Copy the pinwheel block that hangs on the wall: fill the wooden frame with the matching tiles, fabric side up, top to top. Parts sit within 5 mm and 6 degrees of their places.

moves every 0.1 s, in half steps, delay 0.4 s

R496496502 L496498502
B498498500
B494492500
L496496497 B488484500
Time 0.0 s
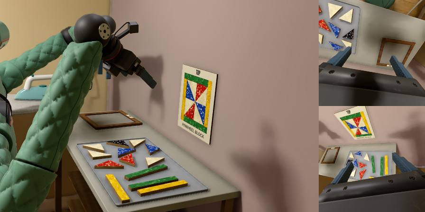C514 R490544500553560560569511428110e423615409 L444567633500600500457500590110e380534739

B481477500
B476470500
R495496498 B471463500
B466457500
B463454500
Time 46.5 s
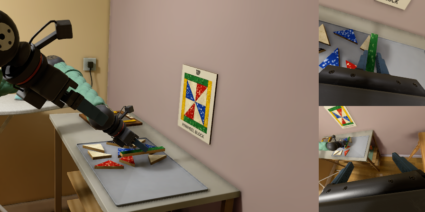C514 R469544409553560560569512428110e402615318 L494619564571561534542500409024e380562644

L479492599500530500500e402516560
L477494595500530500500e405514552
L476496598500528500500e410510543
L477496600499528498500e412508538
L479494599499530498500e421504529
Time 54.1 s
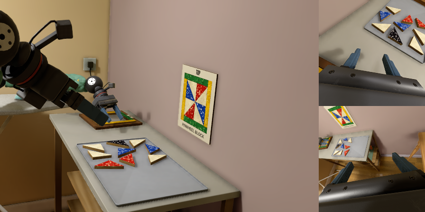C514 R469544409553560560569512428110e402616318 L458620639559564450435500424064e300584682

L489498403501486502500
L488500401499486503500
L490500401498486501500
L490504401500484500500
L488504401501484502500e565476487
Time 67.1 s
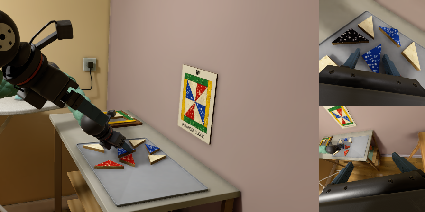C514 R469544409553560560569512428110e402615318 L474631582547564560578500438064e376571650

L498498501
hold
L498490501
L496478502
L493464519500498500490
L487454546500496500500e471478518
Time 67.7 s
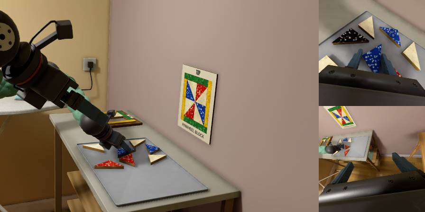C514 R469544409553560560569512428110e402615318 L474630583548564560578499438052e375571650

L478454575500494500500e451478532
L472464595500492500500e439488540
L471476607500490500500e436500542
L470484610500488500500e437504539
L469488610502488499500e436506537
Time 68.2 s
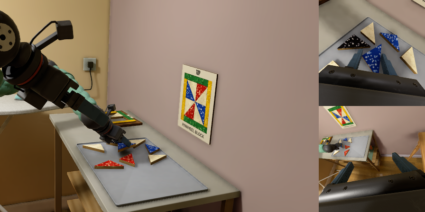C514 R469544409553560560569512428110e402615318 L473623589547564561580500439052e368566655

L469490608502490499500e435508536
L470492610500490500500e436510533
L470492610500488500500e439510529
L470494610500490500500e440512527
L470496610500490500500e442512523
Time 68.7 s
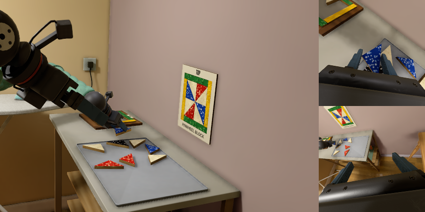C514 R469544409553560560569512428110e402616318 L465618618540564565585500447052e348566667

L471498607500490500500e448514521
L469500608502488499500e451512517
L469502608502490499500e450510515
L470502610500490500500e451512514
L471500607500490500500e461516512
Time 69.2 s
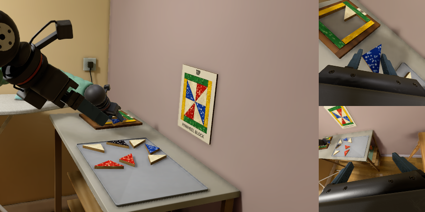C514 R469544409553560560569512428110e402616318 L458617647534564569590500456052e329569675

L469502608500490500500e467516509
L470506610500490500500e464512508
L471508607500490500500e472512507
L473510597502490499500e480514505
L473514593502490499500e480516505
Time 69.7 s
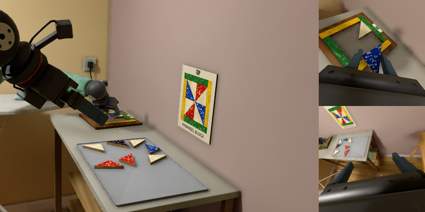C514 R469544409553560560569512428110e402616318 L450619677527564572594500465052e315572679

L479516572499492498500e488516503
L485514552e496510502
L489512532500498500500e504504500
L493508514e511504499
L497504504
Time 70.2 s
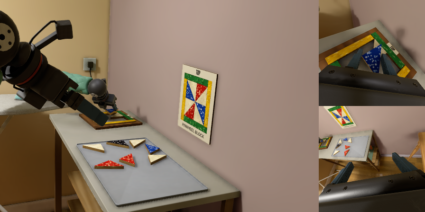C514 R469544409553560560569512428110e402616318 L444622704520564574596500473052e307575680

hold
hold
hold
hold
hold
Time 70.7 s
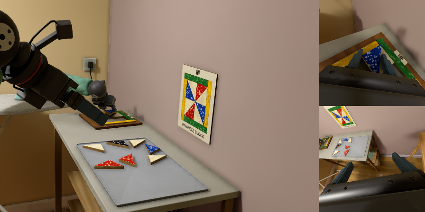C514 R469544409553560560569512428110e402616318 L442625709519564574597500475052e306576680

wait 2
L499502498
L499506498500498500500
L498508501
L496510502
L496512502
L498510501
L502506504
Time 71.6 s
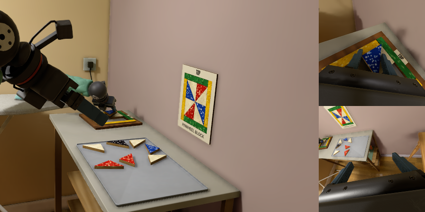C514 R469544409553560560569512428110e402616318 L443626709518564574597500476052e307576680

L503500507
L503498507
hold
hold
hold
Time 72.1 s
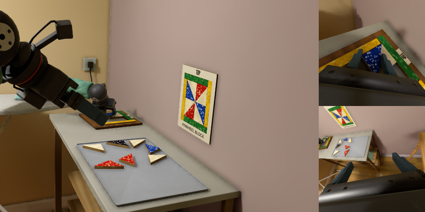C514 R469544409553560560569512428110e402616318 L443629710518565574597500476052e308577680

hold
L498498501502500499513
hold
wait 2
L497492499
L497480495500502500500
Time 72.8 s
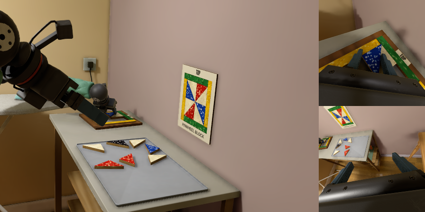C514 R469544409553560560569512428110e402616318 L443629710518564575597500476052e308577680

L500472478500506500500
L505470446500512500500
L509474421500516500500e504488498
L511480406500520500500e512486497
L513484398497522499500e510488497
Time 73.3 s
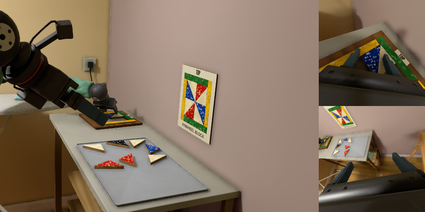C514 R469544409553560560569512428110e402616318 L444626709519564574597500475065e308577680

L514488396497522499500
L513492398500522500500
L513494394500524500500
L513494396500522500500e531494494
L513494394500522500500e532486493
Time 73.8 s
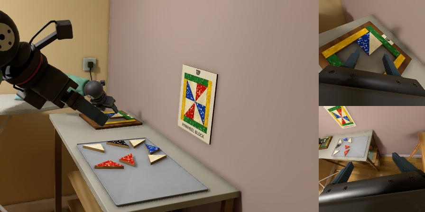C514 R469544409553560560569512428110e402616318 L447621686532564570591500458065e308574680

L513494396500522500500e534488493
L513496394498524501500e539496493
L513496396498522501500e542494491
L512496395499522498500e544494490
L513498396499524498500e547492487
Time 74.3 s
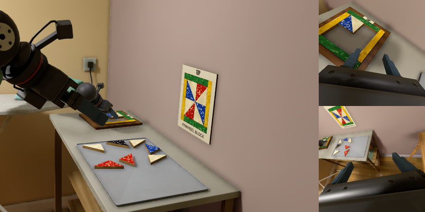C514 R469544409553560560569512428110e402616318 L451620657546564562580500440065e314571679

L514498396500524500500
L513498396500522500500
L513498394498522501500e561492480
L513500394498522501500e561490480
L512500395500524500500e562494477
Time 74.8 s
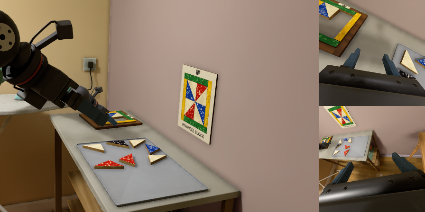C514 R469544409553560560569512428110e402616318 L456619625559564549564500423065e325569676

L512500395500524500500e562498477
L512500395499522498500e565498473
L512502395499522498500e568498470
L512504395500524500500e569500467
L512504395500524500500e570502465
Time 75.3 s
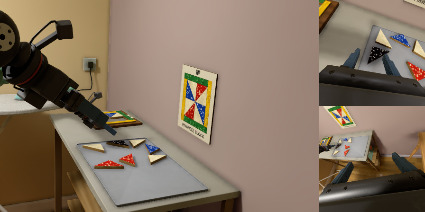C514 R469544409553560560569512428110e402616318 L459620598567564537548501412065e340567670

L512506395498522501500e570502462
L512506399498522501500e569502458
L511508411500520500500e562506462
L507510430499516498500e548510470
L504510447499512498500e539510475
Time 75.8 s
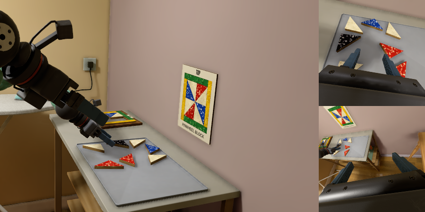C514 R469544409553560560569512428110e402616318 L463621569573564522528500404065e358566661

L501510469
L499506485500504500500
L498502496
L498498501
hold
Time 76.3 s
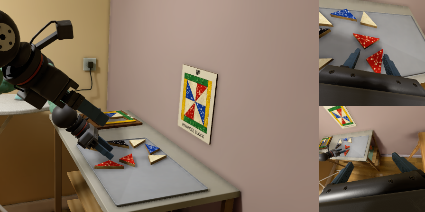C514 R469544409553560560569512428110e402615318 L466625549576564511514500401065e369567654

hold
hold
hold
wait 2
L496498502
hold
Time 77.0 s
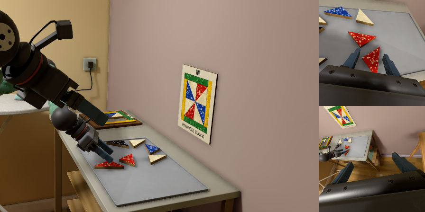C514 R469544409553560560569512428110e402615318 L466626548576564510513500401065e370567654

hold
hold
L498502501
L498510501
L498516501
L497518499
L497514499
L498508501
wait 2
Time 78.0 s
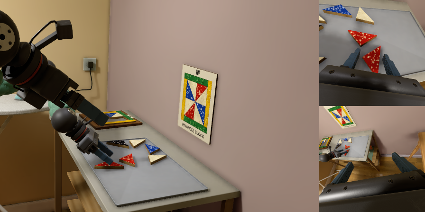C514 R469544409553560560569512428110e402615318 L466629548576564510513500401065e370570654

hold
L498496501498500501481
hold
hold
hold
hold
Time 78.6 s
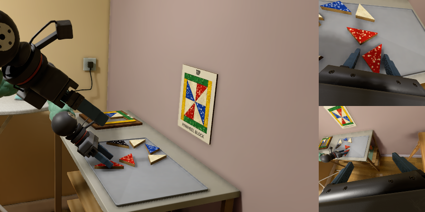C514 R469544409553560560569512428110e402615318 L466631548576564510513500401065e370571654

hold
L496490502499500498491e503494496
L496478502
L495466518
L496456546502504499500
L496456575500506500500e432480539
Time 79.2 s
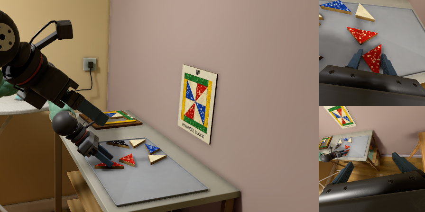C514 R469544409553560560569512428110e402615318 L466630548576564509513499401052e370571654

L496466593500506500500e417488549
L495478600500508500500e412502549
L495484605500508500500e411508545
L496486608500508500500e413510540
L495490605500508500500e415514536
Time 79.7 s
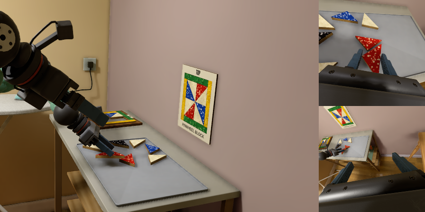C514 R469544409553560560569512428110e402615318 L466621563576564507509500400052e355566663

L495492605500508500500e421510529
L494494607500506500500e424510525
L494492607502506499500e428510521
L495494606502508499500e434508516
L495496606500508500500e440508513
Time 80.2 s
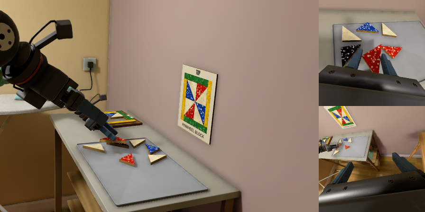C514 R469544409553560560569512428110e402616318 L465618588576565501502500400052e330568674

L495496609499508498500e443510512
L494498607500508500500e453512509
L495500606500506500500e457510507
L496498608500506500500e467512505
L495498606500508500500e467512505
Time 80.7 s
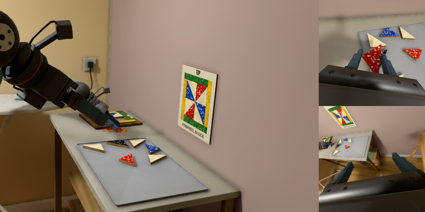C514 R469544409553560560569512428110e402616318 L464617620577564495494500400052e310570679

L493502605500508500500e473512504
L494504607502508499500
L495504606502508499500
L495504609500508500500
L495506605500506500500
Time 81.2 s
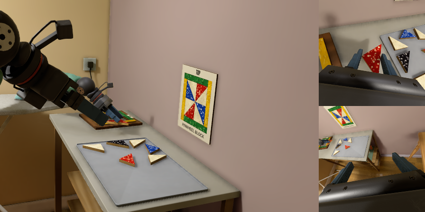C514 R469544409553560560569512428110e402616318 L464618646576565490488500401052e298573681

L495508605502506499500e505522502
L494510598502506499500e512518501
L495510587501506497500e516520501
L495514573500506500500e518520500
L496514551500504500500e518516500
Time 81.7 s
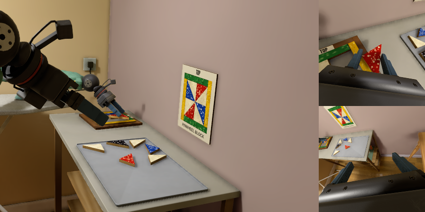C514 R469544409553560560569512428110e402616318 L463620675575565485480500402052e295579682

L497512530e518510500
L498506514
L499502503
hold
hold
